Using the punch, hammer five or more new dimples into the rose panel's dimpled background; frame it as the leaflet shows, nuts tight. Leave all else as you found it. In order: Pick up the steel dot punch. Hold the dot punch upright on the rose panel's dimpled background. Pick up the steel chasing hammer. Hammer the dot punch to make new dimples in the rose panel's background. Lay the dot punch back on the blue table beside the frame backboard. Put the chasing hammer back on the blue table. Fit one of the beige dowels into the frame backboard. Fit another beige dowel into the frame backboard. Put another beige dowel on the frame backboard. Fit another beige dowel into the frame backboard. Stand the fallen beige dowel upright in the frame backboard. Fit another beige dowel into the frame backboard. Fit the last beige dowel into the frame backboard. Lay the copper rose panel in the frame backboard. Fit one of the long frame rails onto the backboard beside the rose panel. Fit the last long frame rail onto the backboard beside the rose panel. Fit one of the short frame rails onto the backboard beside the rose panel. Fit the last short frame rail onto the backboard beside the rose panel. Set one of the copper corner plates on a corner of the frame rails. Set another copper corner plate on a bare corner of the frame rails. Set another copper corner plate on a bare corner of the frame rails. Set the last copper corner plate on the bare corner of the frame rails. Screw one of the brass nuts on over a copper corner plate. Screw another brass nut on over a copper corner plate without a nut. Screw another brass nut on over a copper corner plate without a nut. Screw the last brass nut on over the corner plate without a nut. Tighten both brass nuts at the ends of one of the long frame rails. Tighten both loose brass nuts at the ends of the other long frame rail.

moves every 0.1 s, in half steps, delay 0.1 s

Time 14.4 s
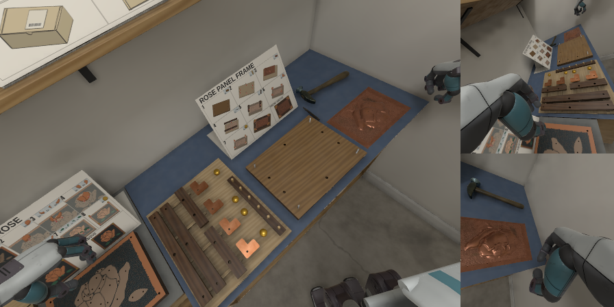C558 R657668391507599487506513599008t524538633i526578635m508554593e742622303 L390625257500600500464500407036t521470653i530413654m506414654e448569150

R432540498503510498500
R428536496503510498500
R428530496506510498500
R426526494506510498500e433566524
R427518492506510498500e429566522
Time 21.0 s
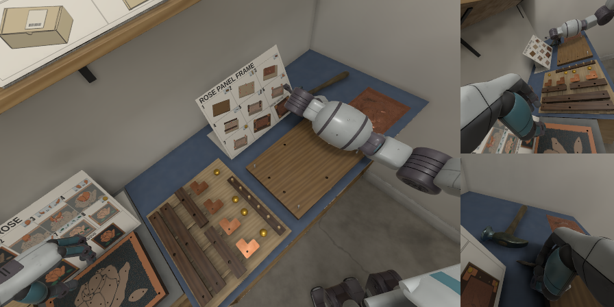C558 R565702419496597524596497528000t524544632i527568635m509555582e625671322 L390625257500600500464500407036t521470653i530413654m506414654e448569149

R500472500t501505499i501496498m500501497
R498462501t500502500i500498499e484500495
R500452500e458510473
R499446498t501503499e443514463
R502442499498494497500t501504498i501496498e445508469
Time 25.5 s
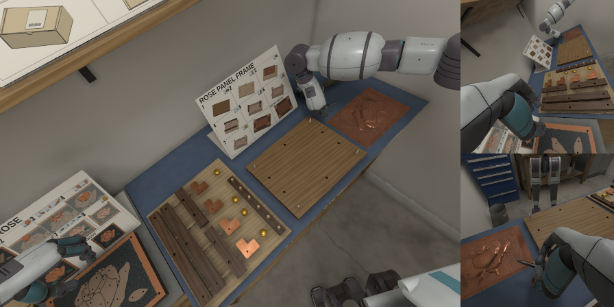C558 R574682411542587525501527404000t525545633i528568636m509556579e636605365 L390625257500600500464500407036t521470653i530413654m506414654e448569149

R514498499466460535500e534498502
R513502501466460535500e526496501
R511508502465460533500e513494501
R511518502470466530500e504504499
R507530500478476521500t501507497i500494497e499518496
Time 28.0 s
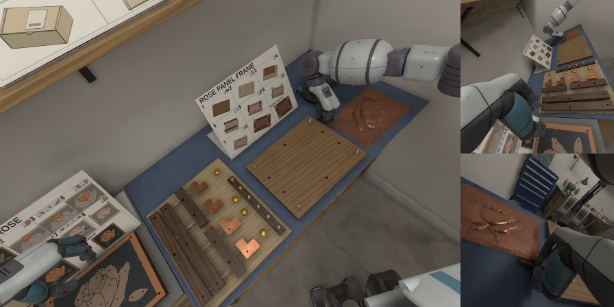C558 R577699410501600499538499408000t525543633i527570636m509556579e639612364 L390625257500600500464500407036t521470653i530413654m506414654e448569149

Rt500492500i499510499m500499506
Rt500494500m500498509
Rt499498500m500499509
Ri500501500m500500507
hold
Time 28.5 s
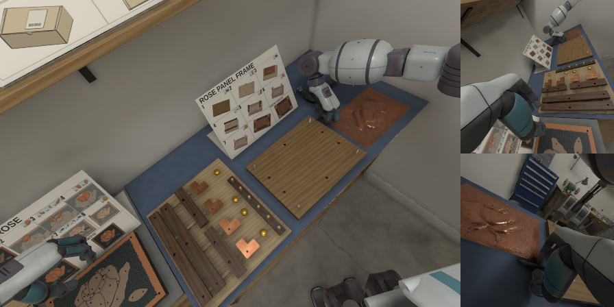C558 R577699410501600499538499408010t524537633i526580635m509554590e639612364 L390625257500600500464500407036t521470653i530413654m506414654e448569149

R498488501
R498468501m500500501e508478507
R500448500e514468509
R500440500e516468508
R501452502
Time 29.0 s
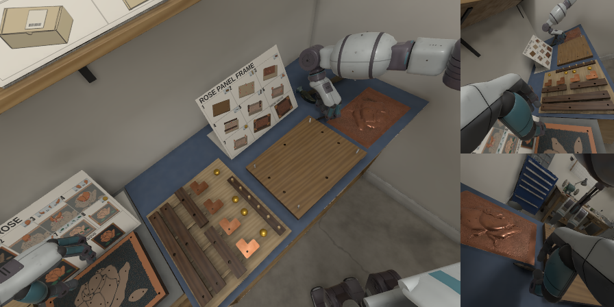C558 R577689410501600499538499408010t524537633i526579635m509554592e641607365 L390625257500600500464500407036t521470653i530413654m506414654e448569149

hold
R500496500
hold
hold
hold
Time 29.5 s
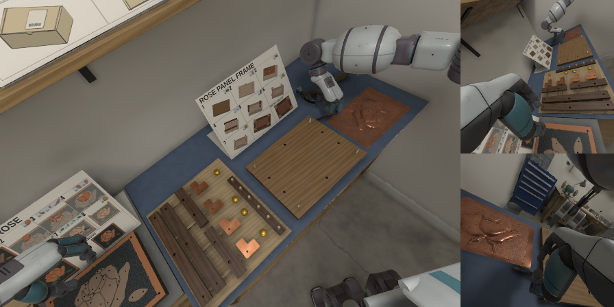C558 R577686410501600499538499408010t524537633i526579635m509554592e642606365 L390625257500600500464500407036t521470653i530413654m506414654e448569150

hold
R499500498
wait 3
Rt500500502i499501503m500500502
Rt501493509i498512512m499502514
Rt501476519i500530519m498514538
Rt502458518i500540515m497548556
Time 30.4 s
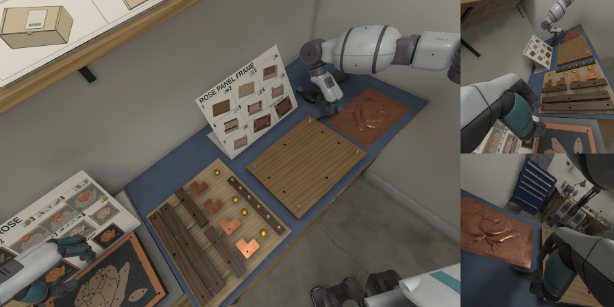C558 R577686410501600499538499408018t524532639i525587644m508554602e642606365 L390625257500600500464500407036t521470653i530413654m506414654e448569149

Rt498462510i505536505m498571545
Rt497475500i505519498m499561521
Rt497489497m500528502
Rt498495498m500511499
hold
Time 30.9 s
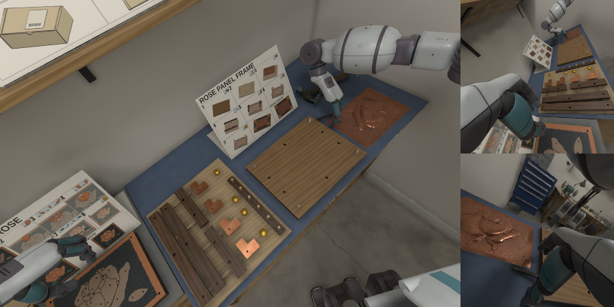C558 R577687410501600499538499408117t522488652i529625655m505626654e642606365 L390625257500600500464500407036t521470653i530413654m506414654e448569149

R487500492503506498500t499506501i500501499m500497500
R454500467517526493500t500510501i500497499m500490500
R423498445527544490500t500513501i500495499m500488500e506498501
R416496440529554492500t500512500i500493499m500489500e506498501
R421496446525558497500t499511500i500492499m500489500e506500501
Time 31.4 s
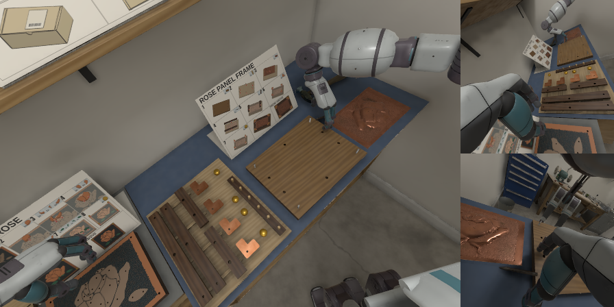C558 R566686402508599512517511402100t522499653i529619655m505619654e643605365 L390625257500600500464500407036t521470653i530413654m506414654e448569149

R433500455520560500500t500511500i500491500m500489500e512504499
R444500467515560504500t500511500i500490500m500489500e519506499
R454498474514562505500t500511500i500490500m500489500e526506498
R463498480512562506500t500511500i500489500m500489500e530506498
R471496487509562509500t500510500i500489500m500489500e538506497
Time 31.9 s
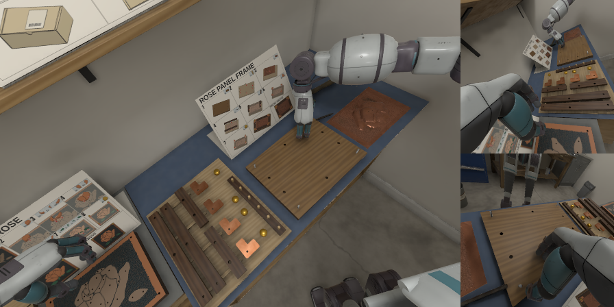C558 R550686393519596523462528412067t521516653i529604654m505601654e647606365 L390625257500600500464500407036t521470653i530413654m506414654e448569149

R479498491505562511500t500509500i500489500m500489500e542506497
R486500498503562510500t500508500i500489500m500489500
R491498504503562510500t500508500i500489500m500495500
R499502508501562512500t500507500i500495500m500495500
R505500511499562513500t500502500i501495500m500497500e556504491
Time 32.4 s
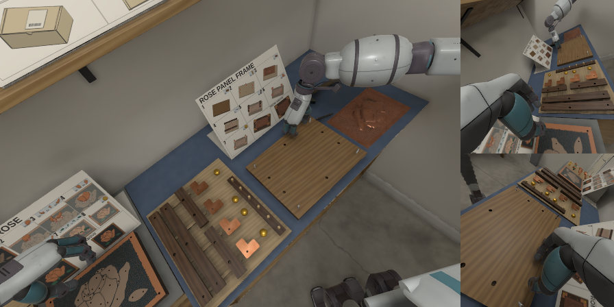C558 R545686391522596515418527449038t521529653i529587655m505587654e657608364 L390625257500600500464500407036t521470653i530413654m506414654e448569149

R512498516497562512500t500503500m500497500e559500492
R516498518495562514500t500501500i500498500m500499500e559504489
R523500521495562514500t500499500e562508487
R529498526495562514500t500499500e565506484
R536502526493562515500t500505499i500497499m500498499e566508482
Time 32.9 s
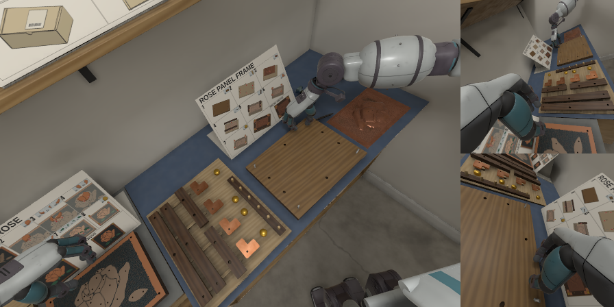C558 R548685395516599501401516503032t521531653i530584655m506584654e672609361 L390625257500600500464500407036t521470653i530413654m506414654e448569149

R542500527493560515500t500502500i500499500m500499500
R547498530493560515500t500503500i500498500
R551500529492560516500t500498501i500501501m500501501
R558500529492560516500t500499500
R564500530492560516500t500499500i500501500
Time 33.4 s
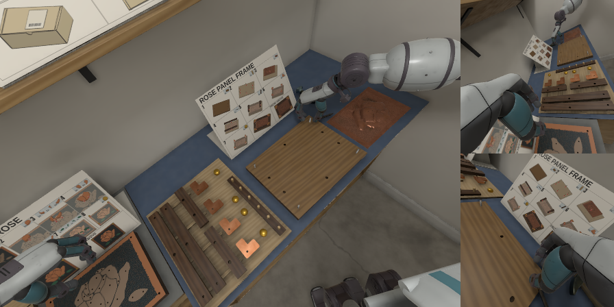C558 R560685402498599489417505556029t521533653i530583655m506583655e691613354 L390625257500600500464500407036t521470653i530413654m506414654e448569149

R568502529493560518500e568518460
R566506526495556516500e560518461
R558512522495546514500
R543516515496534508500
R521512509498518504500
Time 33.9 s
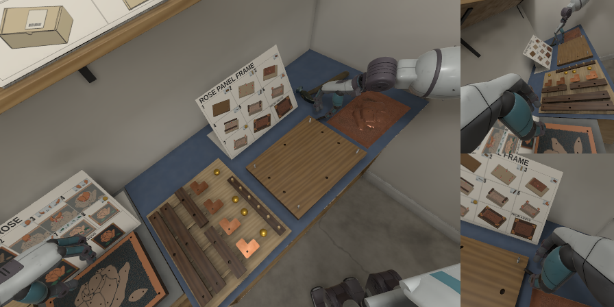C558 R576686409478597489454499589030t521533653i530583655m506584655e705618344 L390625257500600500464500407036t521470653i530413654m506414654e448569149

hold
hold
R500500500
R499502498t500502500i500498500m500497500
R493510498502496499500m500498500
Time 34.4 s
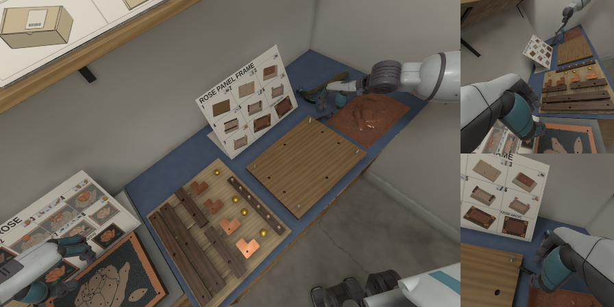C558 R577687410476597490458499591030t521533653i530583655m506583655e705619344 L390625257500600500464500407036t521470653i530413654m506414654e448569149

R486518495500492497500t500500501i500499500
R484522495500492497500t500501500m500499500
R485520496t500506499i500496499m500497499
R489518495500498500500t500502500i500499500m500499500
R495514496i500499500
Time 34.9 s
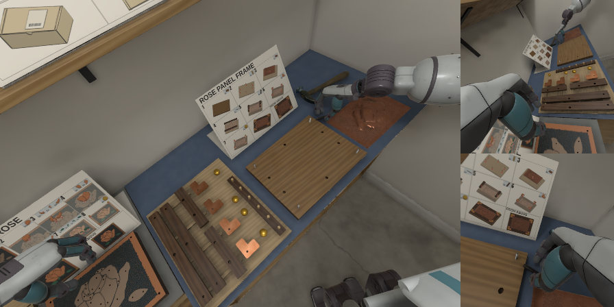C558 R574692409478597489454499589023t522537653i530580654m506580654e702621345 L390625257500600500464500407036t521470653i530413654m506414654e448569149

R498516497
R499514498
R497508500
hold
R500500500
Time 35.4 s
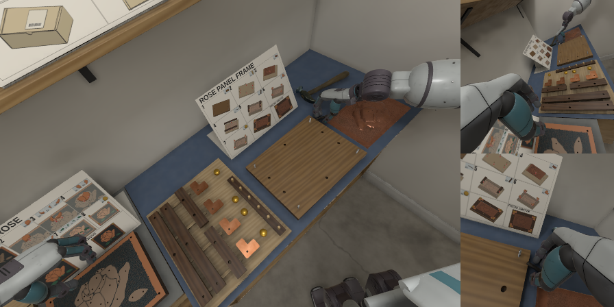C558 R573695409478597489453499588024t521536654i530580654m506580655e701623345 L390625257500600500464500407036t521470653i530413654m506414654e448569149

Rt500504500i500498501m500497500
Rt500506500i500496501m500494500
Rt500506500i500495500
Rt500506500i500493500m500494500
Rt500506500i500493500m500494500
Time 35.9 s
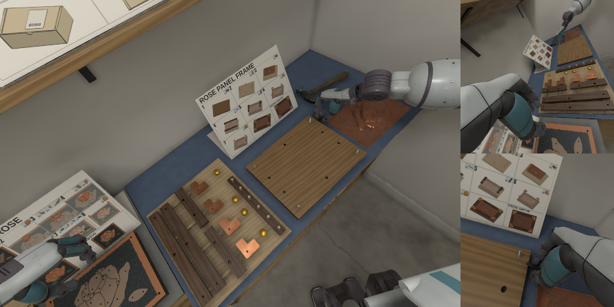C558 R573695409478597489453499588012t521542654i530575655m506574655e701623344 L390625257500600500464500407036t521470653i530413654m506414654e448569149

Rt500506500i500493500m500494500
Rt500501499i500492499m500494499
Rt500505498i500495498m500498499
Rt501512496i500493497m501498498
Rt502518494i500492496m501498498
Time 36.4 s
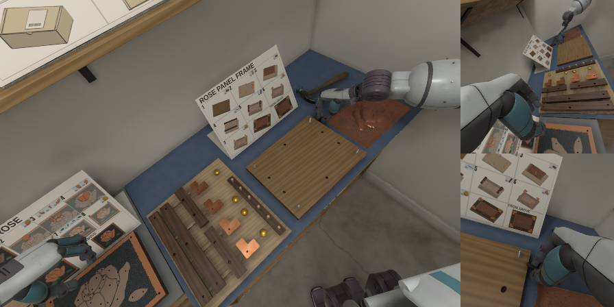C558 R573695409478597489453499588005t521544654i530569655m506570655e701623344 L390625257500600500464500407036t521470653i530413654m506414654e448569149

Rm500496498
Ri499490497m500495498
hold
hold
hold
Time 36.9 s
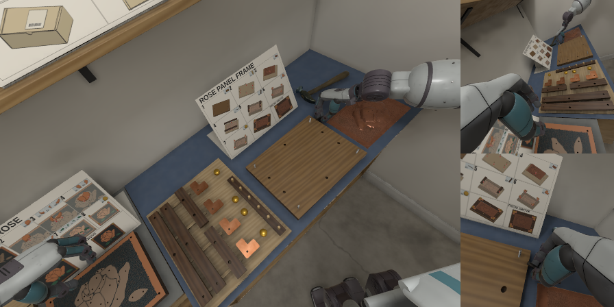C558 R573695409478597489453499588004t522546653i529570655m506570655e701623344 L390625257500600500464500407036t521470653i530413654m506414654e448569149

R500490500
R500480500e504484505
R500472500
R500464500
R500446500
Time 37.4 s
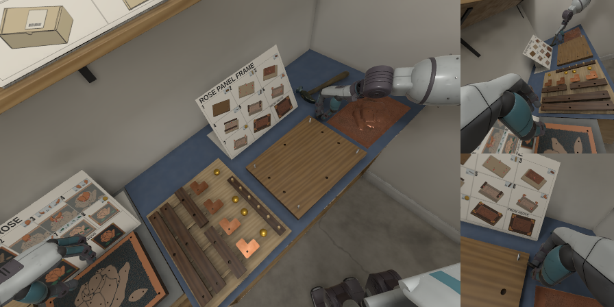C558 R573690409478597489453499588004t521546653i529570655m506570655e702620345 L390625257500600500464500407036t521470653i530413654m506414654e448569149

R500432500
R500454500
R500484500
R500500500
hold
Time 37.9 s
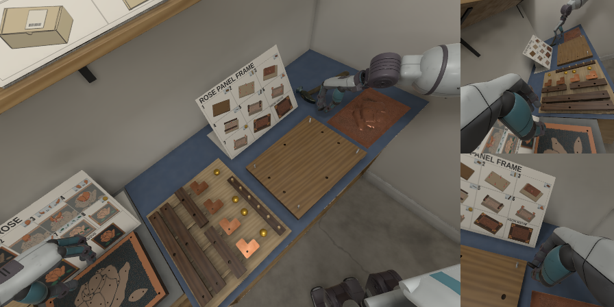C558 R573680409478597489453499588004t522546653i529570655m506570655e704616346 L390625257500600500464500407036t521470653i530413654m506414654e448569149

hold
hold
hold
Re497528490
Rt501514496i500489496e496550481
R500500500e493558478 L500500500
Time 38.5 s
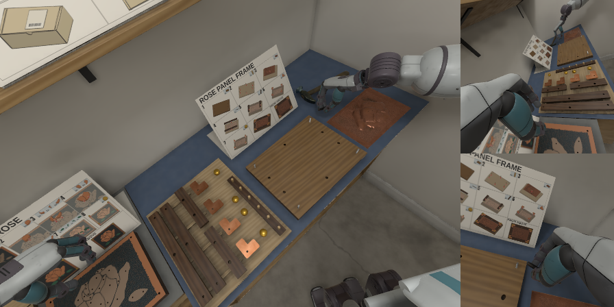C558 R573680408478597489453500588004t521546653i529570655m506570655e703621344 L390625257500600500464500407036t521470653i530413654m506414654e448569149

Re492556479
Re489556478
Re485558476
Re484556475
Re481556474
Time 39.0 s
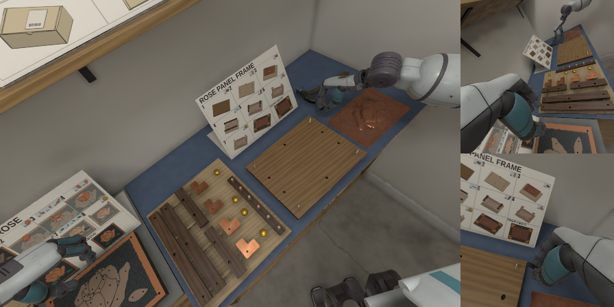C558 R573680408478597489453500588004t521545653i530569655m506570655e700637338 L390625257500600500464500407036t521470653i530413654m506414654e448569149

Re478558474
Re474558474
R500500503e472556471
Re467556472
R500500500e472546476
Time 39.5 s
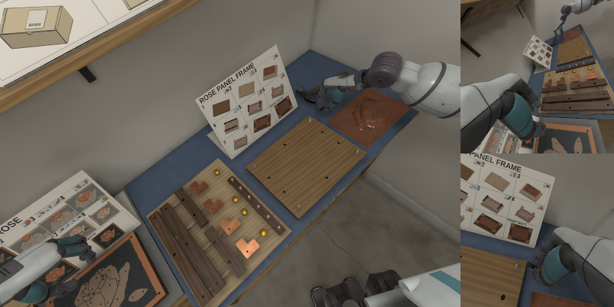C558 R573680409478597489453500588004t521545653i530569655m506570655e693652330 L390625257500600500464500407036t521470653i530413654m506414654e448569149

Re485524486
hold
hold
hold
hold
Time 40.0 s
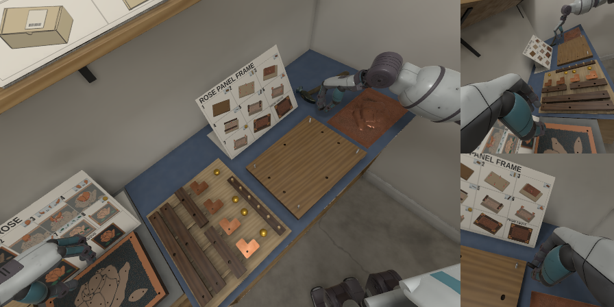C558 R573680409478597489453500588004t521545653i530569655m506570655e691655329 L390625257500600500464500407036t521470653i530413654m506414654e448569149

hold
L501502504
L503504510498500501500
Rt503515495i500490496 L505506521496500501500
L509510533494500499500
L512514543493500500500
L516516553492502503500e476504532
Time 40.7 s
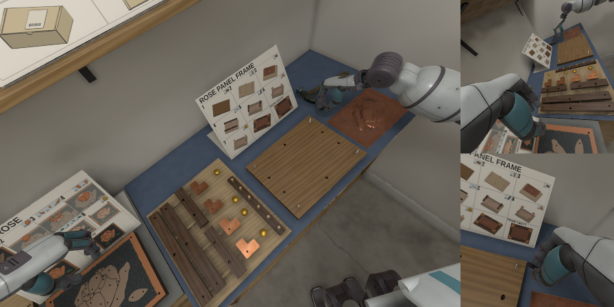C558 R573680408478597489453500588004t522546653i530570655m506570655e691655329 L391627262500600497464497407036t521470653i530413654m506414654e445568154

L519518560491502501500e471510541
L524522569491502501500e468508548
L529526578491502504500e466506555
L537528584489500505500e467504556
L543530590491500504500e464510566
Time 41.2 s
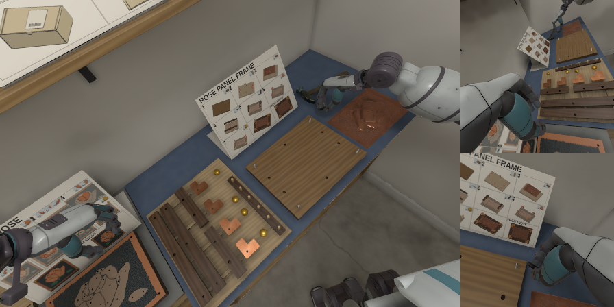C558 R573680409478597489453500588004t522546653i530570655m506570655e691655329 L398633280497599488462488408036t521470653i530413654m506414654e436570168

L550534595491502504500
L556534600492502506500
L566536603495502506500
L573538603498502507500
L580536603499502506500
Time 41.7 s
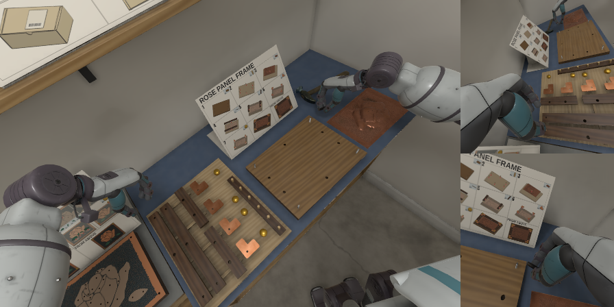C558 R573680409478597489453500588004t522546653i530570655m506570655e691655329 L413643307492598480462479410036t521470653i530413654m506414654e427574189

L587536602499502506500
L596536601501504504500
L602536599505504504500
L607532595507502502500
L611530587508502501500
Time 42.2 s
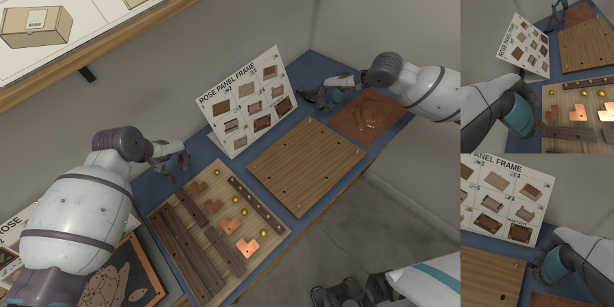C558 R573680409478597489453500588004t522546653i530570655m506570655e691655329 L438652335488597481461477411036t521470653i530413654m506414654e422583214

L616526581509504499500
L616524574509504499500
L616522567510502497500
L614518561511502495500
L612512552510504493500
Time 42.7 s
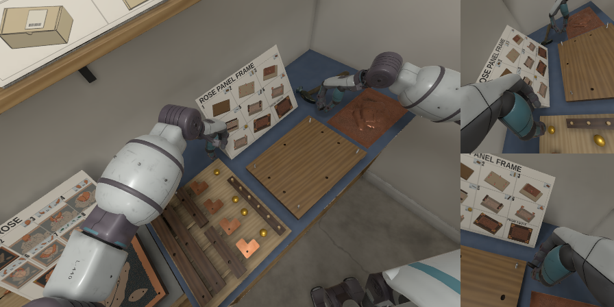C558 R573680409478597489453500588004t522546653i530570655m506570655e691655329 L469659356489599488459484410036t521470653i530413654m506414654e423592237

L606510544510502493500
L599506537510502493500
L590504531510502493500
L581502525509502491500
L569502519507502492500
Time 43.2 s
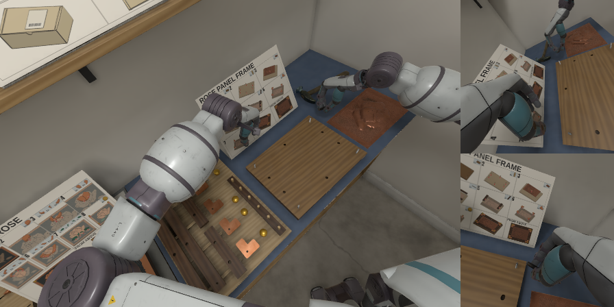C558 R573680409478597489453500588004t522546653i530570655m506570655e691655329 L496661367495600496456494410036t521470653i530413654m506414654e426600251

L556500516505502494500
Rt502514496m500494497 L545498511505502496500
L532498506505502496500
L517500503
hold
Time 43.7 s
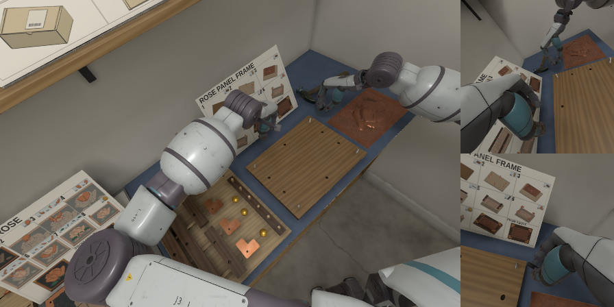C558 R573680409478597489453500588004t522545653i530569655m505570654e691655329 L509661371499600500455500411036t521470653i530413654m506414654e428604257

L503500500
hold
hold
hold
hold
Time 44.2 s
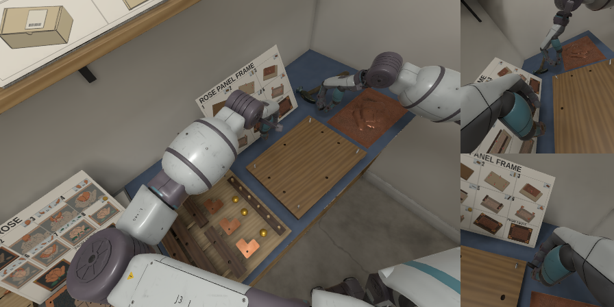C558 R573680409478597489453500588004t522545654i530569655m505570654e691655329 L510661371499600501455500411036t521470653i530413654m506414654e429604257

L499502498
L498504497
L498502497
hold
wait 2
R536488488 L530504540500484500500
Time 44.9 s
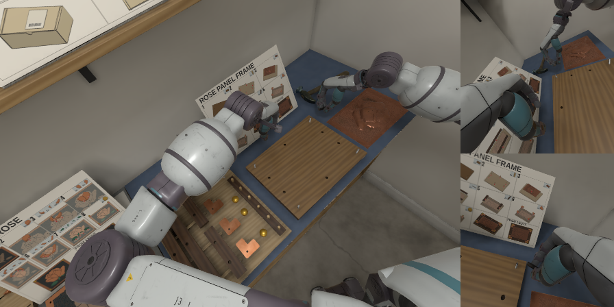C558 R573680409478597489453500588004t522545654i530569655m505570654e691655329 L509661370499600501455500411036t521470653i530413654m506414654e428604256

R572478477 L558510579500470500500
R594480473 L575512596500466500500e554540611
R598486471 L575512596503466500500e560536610
R598490468 L573514593504466502500e568536606
R597496466 L570518592504466502500e578538604
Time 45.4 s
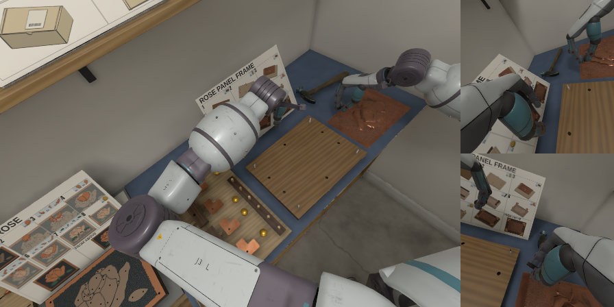C558 R594676402478597489454499589004t522545654i530569655m505570654e712649318 L525665391500600500480500402036t521470653i530413654m506414654e443614283

R596496469 L568518594504466502500e586534601
R590502471 L570524592504466502500e591534597
R556504481 L571524594504466502500e597530592
R518502494 L571526594504466502500e604526588
L568528594504466502500e610522583
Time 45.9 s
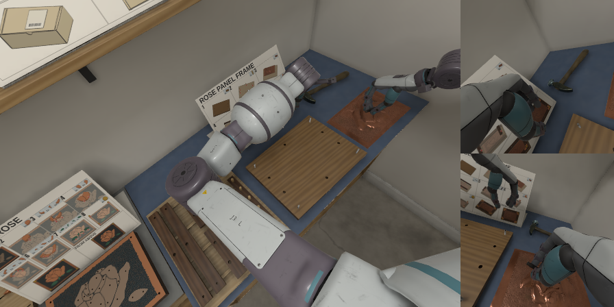C558 R614676395478597489453499588004t522545654i530569655m505570654e728641308 L544670416500600502511502401036t521470653i530413654m506414654e468622309

L567536592503466500500e615520577
R501498502 L569534591504468502500e624514571
L568534586504468502500e626510564
L559542574504472502500e615510549
L543546555504478502500
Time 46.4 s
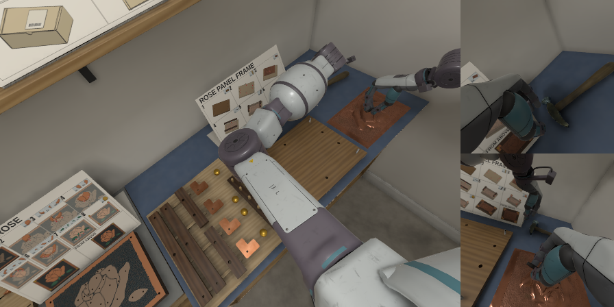C558 R614676395479597489453500588004t522545654i530569655m505570654e728641308 L562680440499600502540502408036t521470653i530413654m506414654e500626327

L522528531
L505510511
L498500501
hold
hold
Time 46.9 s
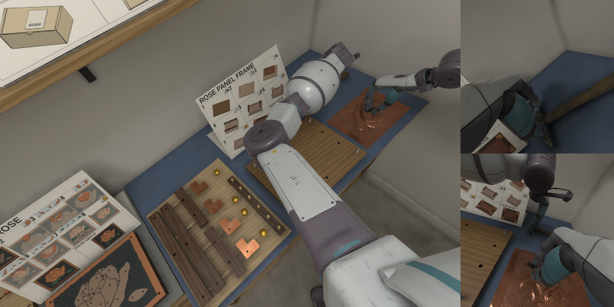C558 R614676395478597489453500588004t522545654i530569655m505570654e728641308 L566684446498600503546504411036t521470653i530413654m506414654e507626329

hold
R501502502 L500500503
L500500503
hold
hold
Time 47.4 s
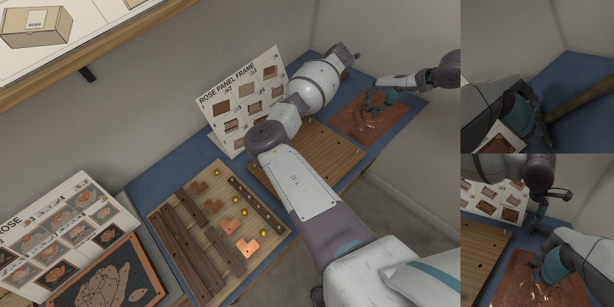C558 R614676395478597489453500588004t522545654i530569655m505570654e728641308 L566685446498600503546504411036t521470653i530413654m506414654e507626329

L529508519500498500500
R501500502 L553520535
L554534533501500502500
L535546521
L516544508e528510502
